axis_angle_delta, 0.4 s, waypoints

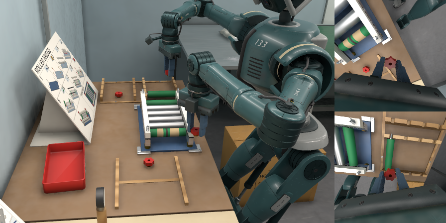R 370 -248 117, 1 1 -100, 33 -95 0, 30. L 345 214 108, 0 0 -100, -72 70 0, 31. Base. Camera 557 1135 647, -12 -88 -45, -99 12 3

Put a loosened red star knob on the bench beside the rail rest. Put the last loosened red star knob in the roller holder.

right position: 2.0 -8.1 -0.8; rotation: -0.01 0.00 -1.00 37.9; gripper: 2.7
left position: 0.0 1.6 -5.3; rotation: -0.01 0.00 -1.00 9.6; gripper: 2.7
base: 0.0 0.0 0.0
